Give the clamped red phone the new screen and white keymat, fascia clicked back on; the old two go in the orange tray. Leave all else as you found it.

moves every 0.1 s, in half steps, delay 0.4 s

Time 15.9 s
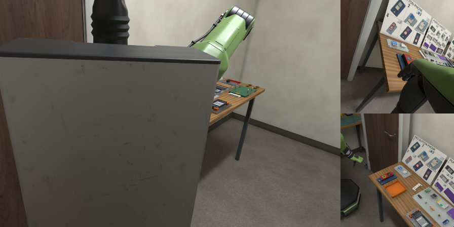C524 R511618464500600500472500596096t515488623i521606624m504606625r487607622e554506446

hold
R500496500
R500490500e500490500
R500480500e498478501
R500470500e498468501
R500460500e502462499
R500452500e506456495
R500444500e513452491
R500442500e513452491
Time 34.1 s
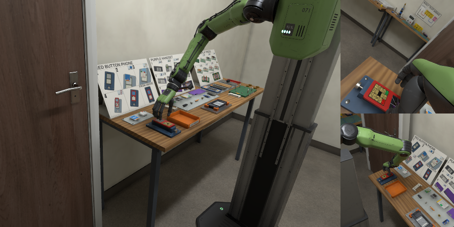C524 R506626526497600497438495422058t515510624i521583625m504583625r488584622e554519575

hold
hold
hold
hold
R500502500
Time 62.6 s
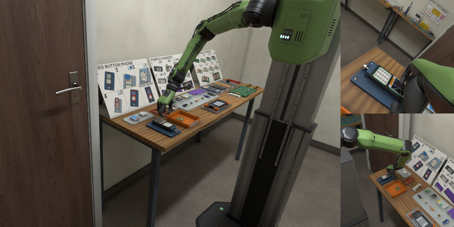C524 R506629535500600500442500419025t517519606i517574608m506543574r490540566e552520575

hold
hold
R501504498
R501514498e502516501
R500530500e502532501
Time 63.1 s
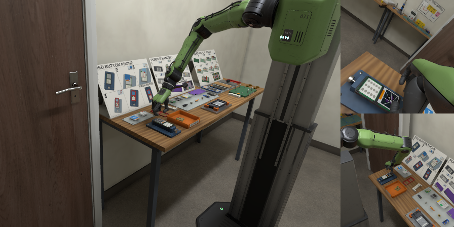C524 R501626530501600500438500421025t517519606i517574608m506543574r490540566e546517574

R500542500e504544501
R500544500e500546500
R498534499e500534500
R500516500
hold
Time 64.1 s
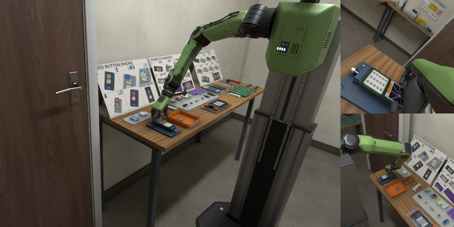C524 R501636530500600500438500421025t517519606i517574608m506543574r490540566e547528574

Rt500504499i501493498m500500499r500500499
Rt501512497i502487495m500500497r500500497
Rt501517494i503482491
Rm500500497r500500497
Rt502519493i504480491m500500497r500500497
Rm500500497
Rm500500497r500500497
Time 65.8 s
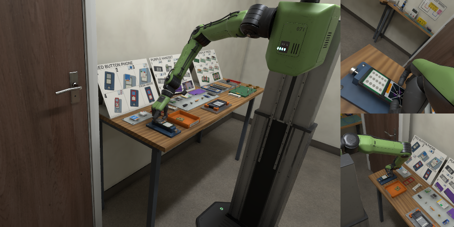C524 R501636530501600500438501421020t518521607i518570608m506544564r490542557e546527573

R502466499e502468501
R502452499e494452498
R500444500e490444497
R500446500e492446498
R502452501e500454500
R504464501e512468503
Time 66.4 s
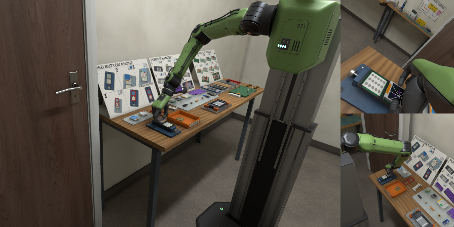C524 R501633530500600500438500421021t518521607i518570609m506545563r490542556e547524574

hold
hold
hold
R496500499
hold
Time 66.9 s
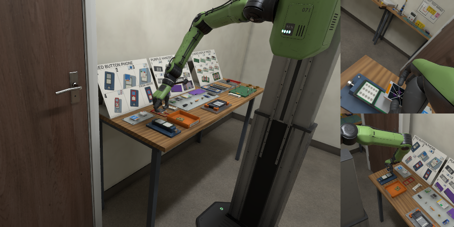C524 R501620530501600500438500421021t518521607i518570609m506545563r490542556e546511573

R502500501t501518493i502482491r500501499
R511506505t500515494i501485493
R524512511500498500500t501513495i501486494
R544524521500494500500t500512496i501488495
R564534529499492502500t500511496i501489495
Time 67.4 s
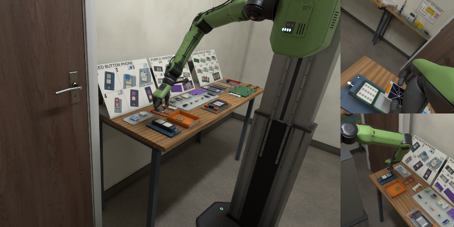C524 R501620530500600500438500421021t518521607i518570609m506545563r490542556e547511574

R580540538500492500500t500510496
R590538543500490500500i502490496
R591534544502490501500t500509496i502490496
R590530541500490500500
R584522539500490500500i501491496
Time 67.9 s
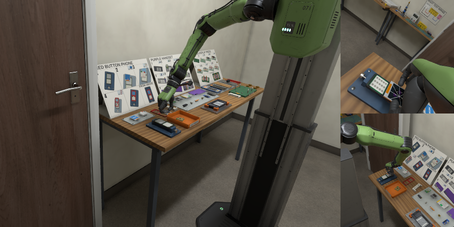C524 R509625534500600500441500419021t518521607i517570608m506545563r490543555e553515576

R575516537500490500500t499509497
R555508526
R533504516500496500500t499508497
R515500506
hold
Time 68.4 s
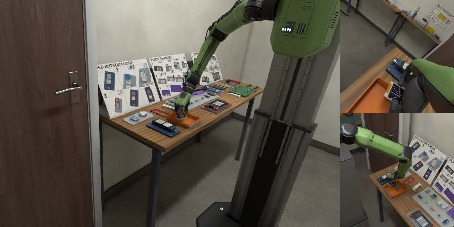C524 R532634545500600500449500414021t518521607i517570608m506545563r490543555e570520580

hold
hold
hold
hold
R500504500
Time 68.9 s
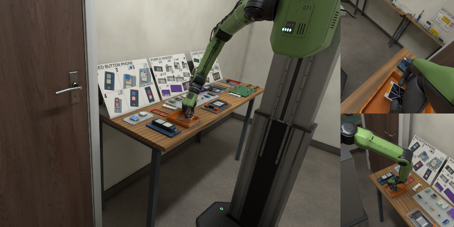C524 R540635549500600500452500412021t517522607i517570608m506545563r490543555e575520581

R500518500e500518500
R500534500e498534501
R500544500e498544501
R500540500e498540499
R500528500e500528500
hold
R501500498
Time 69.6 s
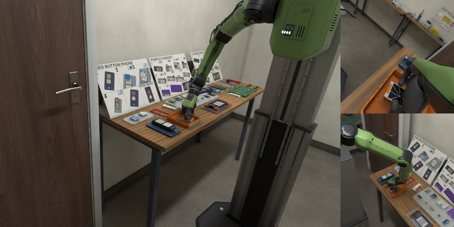C524 R541638549500600500452500412021t517522607i517570608m506545563r490543555e575523581

hold
hold
Rt499507497i501492497
Rt500503499i501496499
Rt500499500i500501500
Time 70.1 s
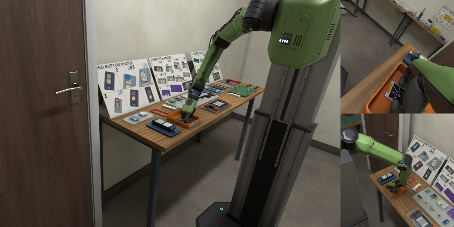C524 R541644549500600500452500412021t517522607i517571608m506545563r490543555e575529581

Rt500498500i500502500
Rt499496500i499504500
Rt500498500m500499503r500499503
R500500500m500499506r500499505
Rt500501500m500500507r500499505
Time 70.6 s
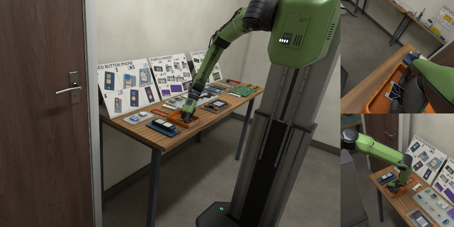C524 R541644549500600500452500412021t517521607i517571608m506545563r490543555e575529581

Rm500500506r500499505
Rm500500506r500499505
Ri500500499r500499504
Rr500499503
Rr500499502
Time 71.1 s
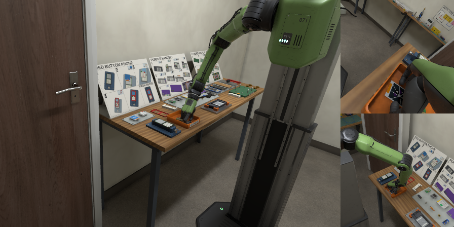C524 R540644549500600500452500412025t517519607i516575608m506544569r490542560e575529581

hold
R500492500e500492500
R500476500e500476500
R500462500e500462500
R502458499e500456500
R502464499e500464500
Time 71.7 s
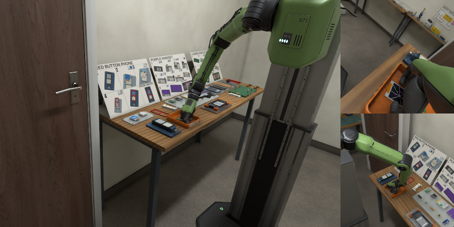C524 R540644549500600500452500412025t517519607i516575607m506544574r490540566e575529581

hold
R500496500
hold
hold
hold
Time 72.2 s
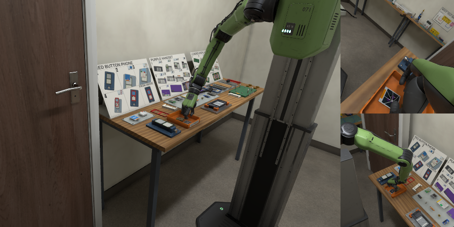C524 R541635549500600500452500412025t517519607i516575607m506544574r490540566e575521581

R490496499t500498500i500501500
R475494499500502500500
R451490498500504500500
R430486498500506500500
R411478497502506501500
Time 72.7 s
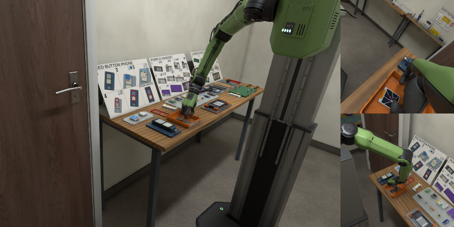C524 R540636549500600500452500412025t517519607i516575607m506544574r490540566e575521581

R404472495502506501500
R400466494500506500500
R401462496500506500500
R399456495500506500500
R401452496500506500500
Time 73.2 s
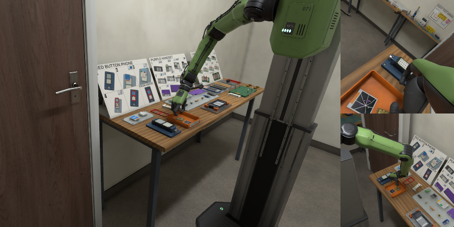C524 R524632548500600500449500414027t517518607i516575607m506544574r490540566e565519579

R402448494499506502500
R404446495499506502500
R421452498499506502500
R440462499
R451464498502504501500
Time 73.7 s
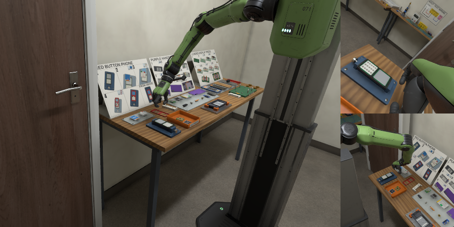C524 R498620547501600500444501417027t517518607i516575607m506544574r490540566e548512574

R449462497502504501500
R438452497500504500500
R430444496499504502500
R443452496500504500500
R465468498
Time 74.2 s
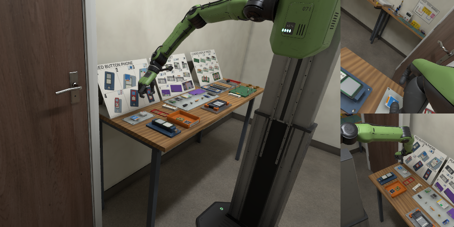C524 R479609546500600501440501420027t517518607i516575607m506544574r490540566e537505569

R485486500
hold
R500500500
hold
hold
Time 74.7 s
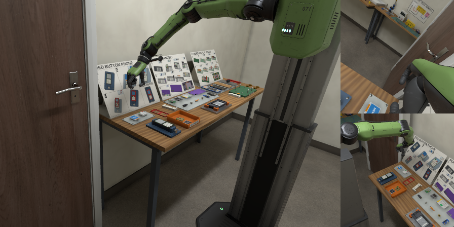C524 R466598545501600500438501421027t517518607i516575607m506544574r490540566e529499564

R500506500e502508501
R500518500e502520501
R500532500e502532501
R500544500e502542501
R498554499e503548503
R498558499e505552504
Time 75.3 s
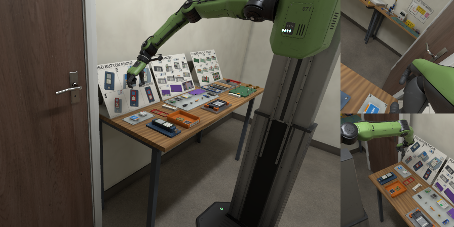C524 R466598545500600500438500421027t517518607i516575607m506544574r490540566e529499564

R498554499e505550504
R498552499e503548503
R498550499e502548501
R496552501e502548501
R496552501e502548501
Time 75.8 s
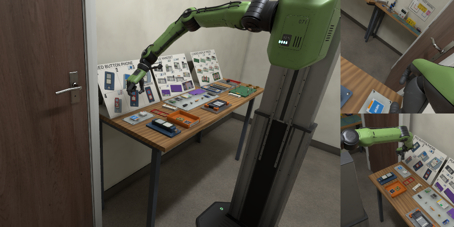C524 R466610545499600501438500422027t517518607i516575607m506544574r490540566e530510564

R496550499e502546501
R496548499499498498500e500546500
R496548499e500546500
R496548501e500546500
R498542501e498544499
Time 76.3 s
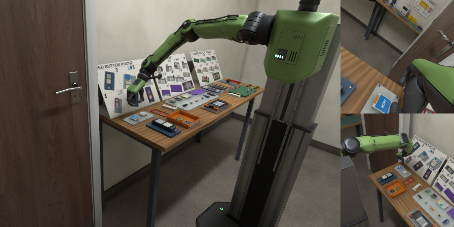C524 R466623545499600501437500422027t517518607i516575607m506544574r490540566e530523564

R498532501e497536497
R498516499
hold
hold
hold
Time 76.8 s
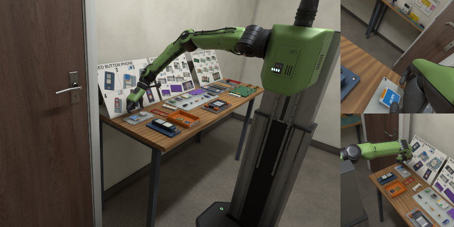C524 R466634545499600501438500422027t517518607i516575607m506544574r490540566e530535564

hold
R500502500
R500508500e500508500
R500518500e500520500
R500528500e500530500
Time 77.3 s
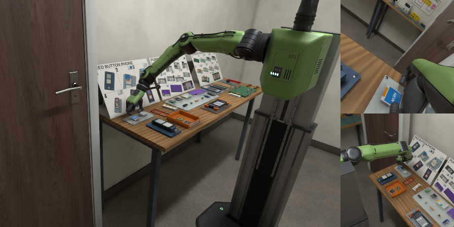C524 R466636545500600500438500421027t517518607i516575607m506544574r490540566e529537564

R500528500e500528500
R500518500e500518500
hold
hold
Rt500503499i500498500
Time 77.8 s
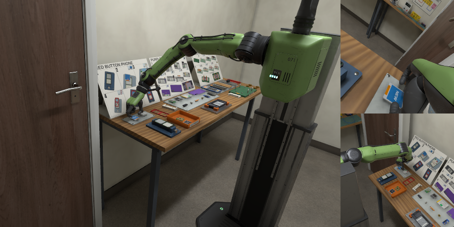C524 R466640545500600500438500421027t517518607i516575607m506544574r490540566e529541564

Rt500506499i500495500
Rt500505500
Ri500495500
Rt500499500i500500501
Rt500500499i501497499r500500499
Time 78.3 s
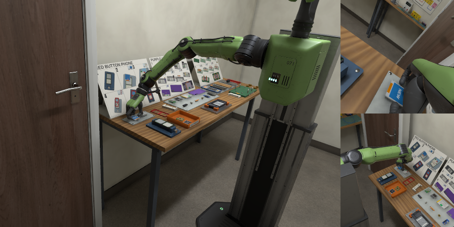C524 R466642545500600500438500421026t517518607i516575607m506544574r490540566e529543564

Rt500503499i501495498m500500497r500500497
Rt500502499i501496498
Rt500505499i500494499m500500497r500500497
Rt501506498i501493498m500500497r500500497
Rt500507498i501492498m500500497
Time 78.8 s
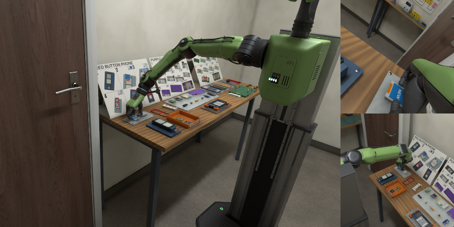C524 R466642545500600500438500421021t517521606i517571608m506544574r490540566e529543564

Rm500500497r500500497
Rt500508498i501491497m500500497r500501497
hold
R500494500t500508497m500500497r500501498e500494500
R500482500e500482500
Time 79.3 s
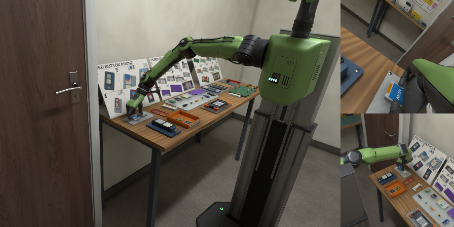C524 R466642545500600500438500421021t517521607i517571608m506544569r490540561e529543564

R501468498m500501497r500501498e500468500
R502454499e498458499
R502444499e497452497
R502442501e497450497
R502448499e498452499
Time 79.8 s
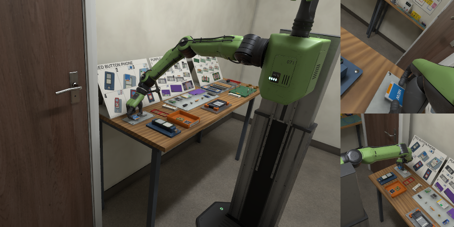C524 R465640546500600500438500421021t517521607i517571608m506544565r490542558e529541564

R504452499e500454500
R504450499e500454500
R504448499e500454500
R504448499e500454500
R504452499e500454500
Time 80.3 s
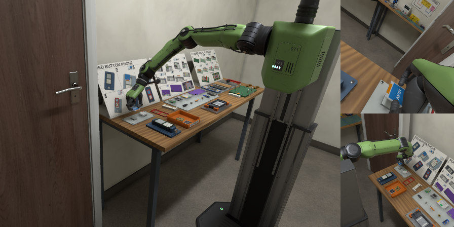C524 R465627545501600500439500421021t517522607i517571608m506545563r490542556e529529563

R504456499e502456501
R504466499e505462504
R502480499e503478503
hold
hold
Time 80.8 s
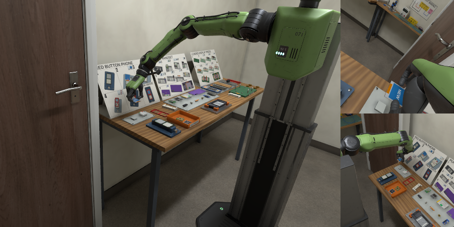C524 R465615545501600500439500421021t517522607i517571608m506545563r490542556e529516563

hold
hold
R502500499
R509506496
R519518491
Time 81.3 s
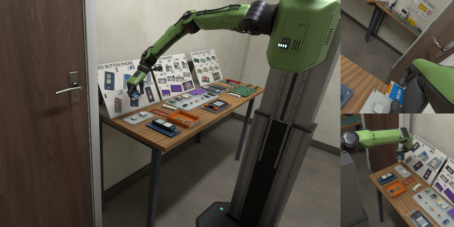C524 R466611545500600500438500421021t517522607i517571608m506545563r490542556e529511564

R539534482
R558548473498500499500
R572554467
R577552464
R580548463499500498500
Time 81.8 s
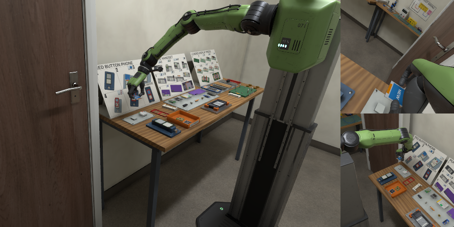C524 R467612545500600500438500421021t517522607i517571608m506545563r490542556e530512564

R580544463
R575538466
R565528469
R548516479
R529508486
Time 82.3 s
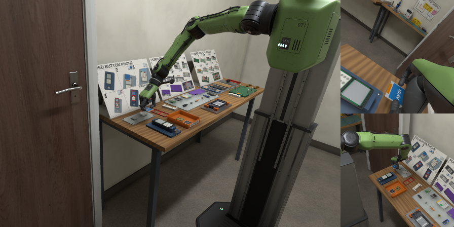C524 R486626536501600499438500421021t517522607i517571608m506545563r490542556e538519570

R512504493
R505502497499500498500
hold
hold
hold
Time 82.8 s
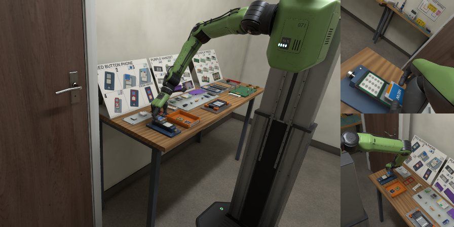C524 R500632530501600499438500421021t517522607i517571608m506545563r490542556e546524573

hold
hold
R502500501
hold
hold
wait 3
